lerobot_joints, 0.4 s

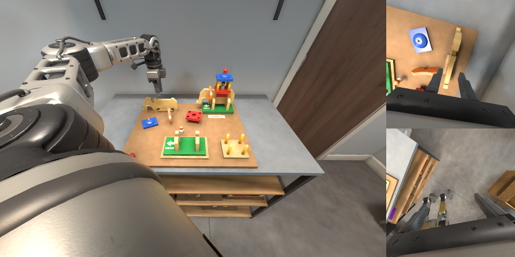R joints -23 126 40 111 -55 89 -141, 368 -285 1159, 0 0 -100, 0 -100 0, 110. L joints 98 77 -101 63 -87 88 -60, 410 597 987, 0 0 -100, 72 69 0, 38. Torso joints 443. Base. Head 44 45. Camera 99 57 1319, 51 49 -71, 69 -72 0
{"right_j1.pos": -22.6, "right_j2.pos": 125.9, "right_j3.pos": 40.0, "right_j4.pos": 110.5, "right_j5.pos": -55.1, "right_j6.pos": 89.0, "right_j7.pos": -140.5, "right_grip.pos": 100, "left_j1.pos": 98.3, "left_j2.pos": 77.1, "left_j3.pos": -101.4, "left_j4.pos": 63.3, "left_j5.pos": -87.0, "left_j6.pos": 87.9, "left_j7.pos": -60.1, "left_grip.pos": 34, "t1.pos": 443.0, "forward.pos": 0.0, "left.pos": 0.0, "turn_left.pos": 0.0, "pan.pos": 44.0, "tilt.pos": 44.9}

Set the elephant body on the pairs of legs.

{"right_j1.pos": -22.6, "right_j2.pos": 125.8, "right_j3.pos": 40.0, "right_j4.pos": 110.5, "right_j5.pos": -55.1, "right_j6.pos": 89.0, "right_j7.pos": -140.5, "right_grip.pos": 100, "left_j1.pos": 93.2, "left_j2.pos": 76.6, "left_j3.pos": -102.4, "left_j4.pos": 63.1, "left_j5.pos": -85.3, "left_j6.pos": 82.1, "left_j7.pos": -60.0, "left_grip.pos": 34, "t1.pos": 443.0, "forward.pos": 0.0, "left.pos": 0.0, "turn_left.pos": 0.0, "pan.pos": 44.0, "tilt.pos": 44.9}
